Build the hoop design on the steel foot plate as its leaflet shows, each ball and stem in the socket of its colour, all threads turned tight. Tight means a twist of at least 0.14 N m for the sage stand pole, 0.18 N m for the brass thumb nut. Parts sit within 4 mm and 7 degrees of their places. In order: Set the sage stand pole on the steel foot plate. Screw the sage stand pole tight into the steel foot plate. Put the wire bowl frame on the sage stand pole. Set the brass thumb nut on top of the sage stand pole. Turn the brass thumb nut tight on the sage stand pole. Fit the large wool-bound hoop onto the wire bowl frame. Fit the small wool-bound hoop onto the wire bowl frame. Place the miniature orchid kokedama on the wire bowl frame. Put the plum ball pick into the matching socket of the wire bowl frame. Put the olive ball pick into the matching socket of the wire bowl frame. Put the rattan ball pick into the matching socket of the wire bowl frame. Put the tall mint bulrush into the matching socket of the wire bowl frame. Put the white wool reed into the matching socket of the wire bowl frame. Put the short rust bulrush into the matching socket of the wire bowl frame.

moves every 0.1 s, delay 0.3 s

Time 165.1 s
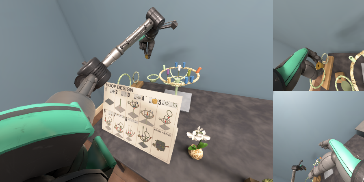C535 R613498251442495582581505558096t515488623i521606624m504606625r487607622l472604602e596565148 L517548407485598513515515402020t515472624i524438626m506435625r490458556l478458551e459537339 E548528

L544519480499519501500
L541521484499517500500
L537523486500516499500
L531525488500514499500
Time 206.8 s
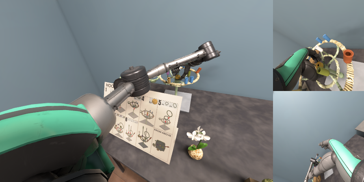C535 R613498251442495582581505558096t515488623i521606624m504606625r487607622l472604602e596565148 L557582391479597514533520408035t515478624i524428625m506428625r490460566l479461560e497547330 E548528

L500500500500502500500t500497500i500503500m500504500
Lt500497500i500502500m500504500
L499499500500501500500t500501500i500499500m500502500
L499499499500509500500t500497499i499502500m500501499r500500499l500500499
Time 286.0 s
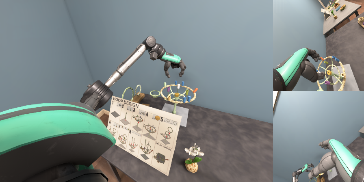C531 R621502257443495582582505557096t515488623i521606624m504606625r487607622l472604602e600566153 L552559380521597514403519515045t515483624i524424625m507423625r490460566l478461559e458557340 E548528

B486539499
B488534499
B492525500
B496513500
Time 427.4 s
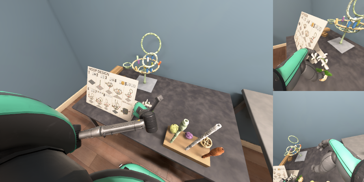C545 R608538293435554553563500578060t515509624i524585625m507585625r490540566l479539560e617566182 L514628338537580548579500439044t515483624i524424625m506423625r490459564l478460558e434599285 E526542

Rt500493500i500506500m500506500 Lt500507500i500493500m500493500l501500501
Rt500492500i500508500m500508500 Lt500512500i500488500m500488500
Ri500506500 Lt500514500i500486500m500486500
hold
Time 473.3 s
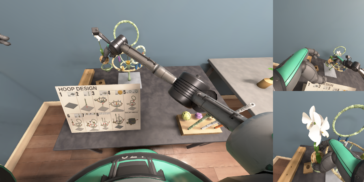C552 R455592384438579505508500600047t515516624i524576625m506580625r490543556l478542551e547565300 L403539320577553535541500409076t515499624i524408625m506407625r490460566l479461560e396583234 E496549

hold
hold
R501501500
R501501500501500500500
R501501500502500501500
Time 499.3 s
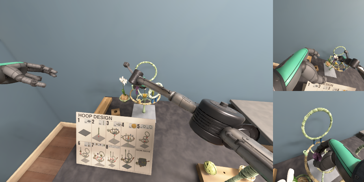C535 R504596397466584542576498565026t515526625i524566625m507568626r490540565l479540558e557557294 L420545333582553521524500403076t515499624i524408625m506407625r490460566l479461560e398589250 E506532

hold
hold
Rt500502500m500499500
Rt500501500
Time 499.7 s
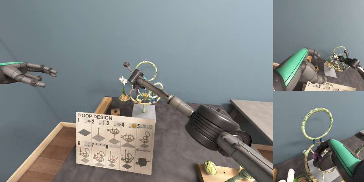C535 R505595397466584542576498565026t515526625i524566625m507568626r490540565l479540558e555562293 L420545333582553521524500403076t515499624i524408625m506407625r490460566l479461560e398589250 E506532

R500499500t500499500i500501500m500501500
Rt500499500i500502500m500502500
Rt500498500i500503500m500503500
Rt500497500i500503500m500503500
Rt500493499i500507500m500507499
Rt500489499i500512500m500511499r500500501l500500501
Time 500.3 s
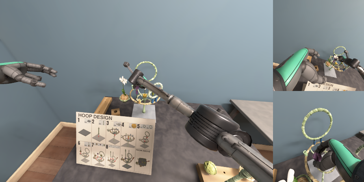C535 R505595397466584542576498565029t515524625i524567625m507569626r490540565l479540558e555562293 L420545333582553521524500403076t515499624i524408625m506407625r490460566l479461560e398589250 E506532

Rm500509499
Rt500495500l500499501
hold
hold
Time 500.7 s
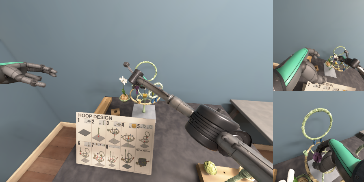C535 R505595397466584542576498565042t515518624i524574625m507576625r490540565l479540558e555562293 L420545333582553521524500403076t515499624i524408625m506407625r490460566l479461560e398589250 E506532

Re502496501
hold
R501499499
R501499499e503495502
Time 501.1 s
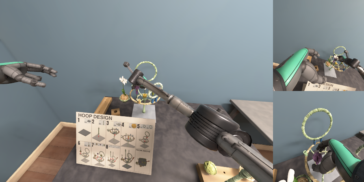C535 R505595397466584542576498565053t515513624i524581625m507581625r490540566l479539559e555562293 L420545333582553521524500403076t515499624i524408625m506407625r490460566l479461560e398589250 E506532

Re503493502
hold
R500499499
hold
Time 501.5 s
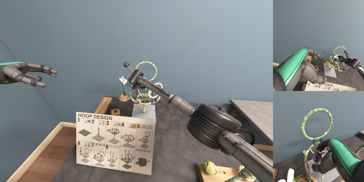C535 R505595397466584542576498565053t515513624i524581625m507581625r490540566l479539559e556560293 L420545333582553521524500403076t515499624i524408625m506407625r490460566l479461560e398589250 E506532

R501496499
R502490498
R503481497
R504470495
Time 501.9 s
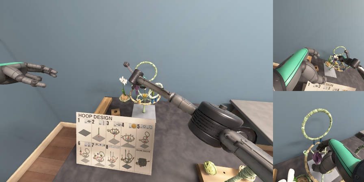C535 R505595397466584542576498565053t515513624i524581625m507581625r490540566l479539559e556559294 L420545333582553521524500403076t515499624i524408625m506407625r490460566l479461560e398589250 E506532

R507462491501500500500
R514457486501499501500
R520454483501498502500e533490500
R526453480501497502500e538490497
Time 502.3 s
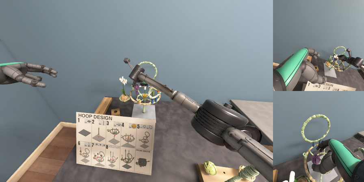C535 R506587396466584542576498565053t515513624i524581625m507581625r490540566l479539559e559557294 L420545333582553521524500403076t515499624i524408625m506407625r490460566l479461560e398589250 E506532

R528455479501497503500e537491495
R530456480502496503500e536492493
R531456481502495502500e535491491
R533457482501494502500e533490490
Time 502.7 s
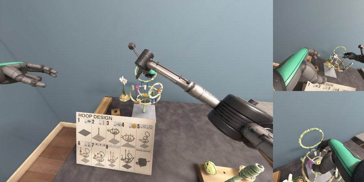C535 R514568389463582543574498567053t515513624i524581625m507581625r490540566l479539559e572553294 L420545333582553521524500403076t515499624i524408625m506407625r490460566l479461560e398589250 E506532

R534457483501493503500e532490488
R536458484502492503500
R538459485502492502500
R538460486501491502500
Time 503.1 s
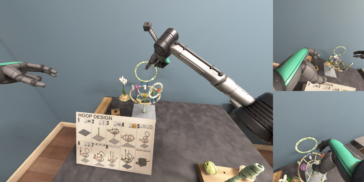C535 R526549380457579543570498571053t515513624i524581625m507581625r490540566l479539559e587550290 L420545333582553521524500403076t515499624i524408625m506407625r490460566l479461560e398589250 E506532

R538459487501491502500
R538459487502491503500
R539461485502492503500
R540464482502492503500e520489484
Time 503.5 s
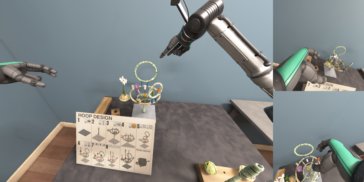C535 R542532374450577540561499579053t515513624i524581625m507581625r490540566l479539559e599546285 L420545333582553521524500403076t515499624i524408625m506407625r490460566l479461560e398589250 E506532

R540467477502494503500
R540471471502496503500
R538478466502497504500
R537484462502499504500
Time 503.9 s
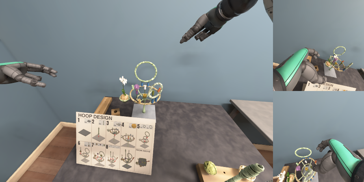C535 R558515367442573535551499586053t515513624i524581625m507581625r490540566l479539559e608542278 L420545333582553521524500403076t515499624i524408625m506407625r490460566l479461560e398589250 E506532

R536490458501501504500
R534496455501502505500
R533502454501502505500
R533510456501502505500e526508441
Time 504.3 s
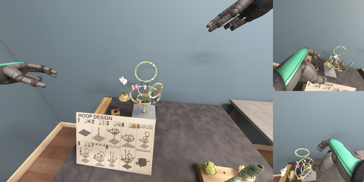C535 R574505353436569536547498588053t515513624i524581625m507581625r490540566l479539559e617541268 L420545333582553521524500403076t515499624i524408625m506407625r490460566l479461560e398589250 E506532

R530516461500501505500e522505435
R522518471500500503500e514504444
R514518481500499502500e505511467
R511519486500499502500
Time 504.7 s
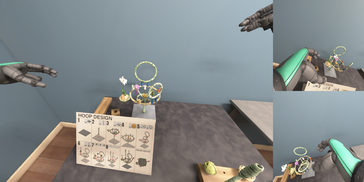C535 R589505334433563540550499586053t515513624i524581625m507581625r490540566l479539559e628545248 L420545333582553521524500403076t515499624i524408625m506407625r490460566l479461560e398589250 E506532

R513520487501499502500
R517531485501499502500
R520542483501498503500
R519546484501497503500
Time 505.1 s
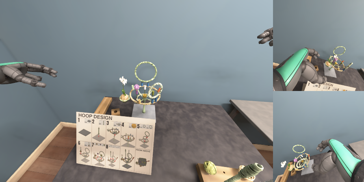C535 R596512324431560540550500587053t515513624i524581625m507581625r490540566l479539559e631551232 L420545333582553521524500403076t515499624i524408625m506407625r490460566l479461560e398589251 E506532

R516544487501497503500
R513538491500497502500
R511532493500498501500
R509525494500498501500
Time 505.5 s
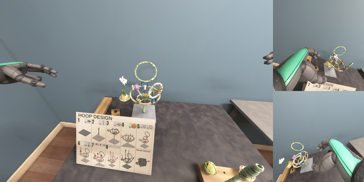C535 R604528317427556540548500588053t515513624i524581625m507581625r490540566l479539559e623574232 L420545333582553521524500403076t515499624i524408625m506407625r490460566l479461560e397589250 E506532

R507519495
R504510497500499501500
hold
hold
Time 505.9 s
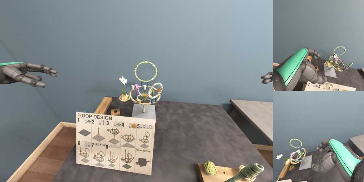C535 R609542314425553538545500589053t515513624i524581625m507581625r490540566l479539559e615587229 L420545333582553521524500403076t515499624i524408625m506407625r490460566l479461560e398589250 E506532

hold
R500500500
B500499499
B499495490
B497486474
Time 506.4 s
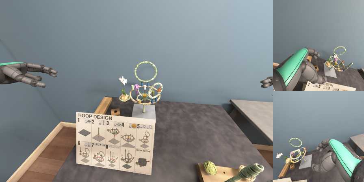C535 R610544313424553538545500590053t515513624i524581625m507581625r490540566l479539559e614589228 L420545333582553521524500403076t515499624i524408625m506407625r490460566l479461560e398589250 E506532

B494476458
B492469445
B491466437
B491465436
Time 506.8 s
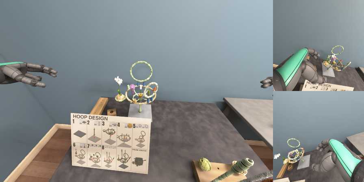C535 R610544313424553538544500590053t515513624i524581625m507581625r490540566l479539559e614589230 L420545333582553521524500403076t515499624i524408625m506407625r490460566l479461560e398589248 E506532

B492468442
B493475453
B496484469
R496499500500500499500 B498493486
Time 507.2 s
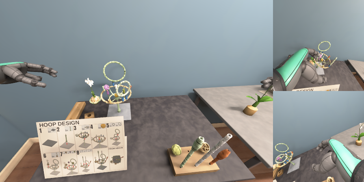C535 R610545313424552538545500590053t515513624i524581625m507581625r490540566l479539559e611589231 L420545333582553521524500403076t515499624i524408625m506407625r490460566l479461560e394589249 E506532

hold
hold
hold
hold
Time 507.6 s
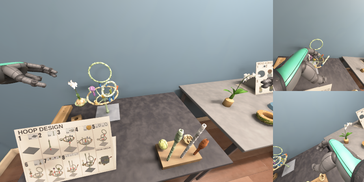C535 R610545313424553538545500589053t515513624i524581625m507581625r490540566l479539559e613589228 L420545333582554521524500403076t515499624i524408625m506407625r490460566l479461560e397589251 E506532

hold
E497509
E492529
E486549
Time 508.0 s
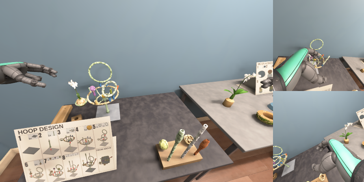C535 R610545313424553538545500590053t515513624i524581625m507581625r490540566l479539559e614589228 L420545333582553521524500403076t515499624i524408625m506407625r490460566l479461560e397589250 E506532

E485554
E489539
hold
hold
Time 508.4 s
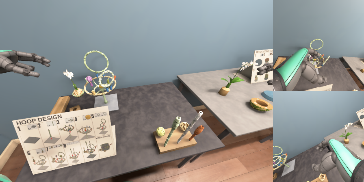C542 R607542318423553535541500591053t515513624i524581625m507581625r490540566l479539559e614586233 L416542331581553524528500404076t515499624i524408625m506407625r490460566l479461560e397586247 E504539

hold
hold
hold
hold
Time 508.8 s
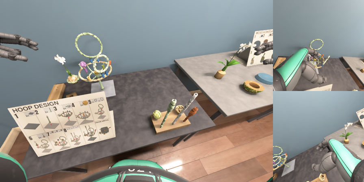C548 R604540321422553533539500592053t515513624i524581625m507581625r490540566l479539559e614584237 L413540330581553526531500405076t515499624i524408625m506407625r490460566l479461560e397584245 E503545

L506500506499500500500t500499500i500501500m500501500
L514501512498499500500
L521502519496498500500
L527503524496498500500
L534504528495498500500
L539506531495498500500
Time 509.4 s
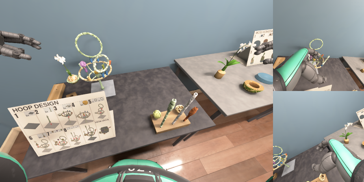C548 R604540322422553533539500592053t515513624i524581625m507581625r490540566l479539559e614584237 L416541332581554525531499405075t515498624i524408625m506408625r490460566l479461560e396583246 E503545

L542509531495498501500
L545511529495498501500
L546514526496498502500
L547517523497498502500
